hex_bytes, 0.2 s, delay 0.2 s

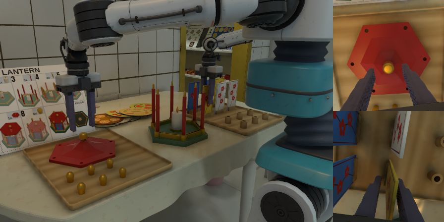R 194 303 1209, 1 100 0, 66 -1 -75, 30. L -271 289 815, 0 100 0, 70 0 72, 56. Base. Camera 391, 0 28 96, 100 -1 0

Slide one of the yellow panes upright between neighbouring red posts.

8057FE7FD800800800C42800800800800800800906800800800
